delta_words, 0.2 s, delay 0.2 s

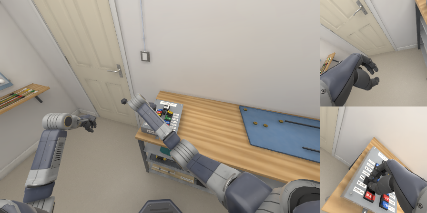R -78 533 488, 3 100 0, 30 0 95, 4, tips 15 37 124, 24 56 125, 6 56 125, -10 43 56, -22 42 51. L -404 533 376, 0 100 0, 22 0 -98, 15, tips 15 -32 124, 24 -62 126, 6 -62 126, -10 -40 66, -22 -39 60. Base. Head -3 43. Camera 672, 0 68 73, 100 0 0

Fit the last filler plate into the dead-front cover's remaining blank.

R right 37 down 36 near 11 tipnear 2 cw 1 tipright 5 close 4t502511497i499495498m500494497r500499500l500500500 L left 1 open 1t500500500i500500500m500500500l500500500 B500500500
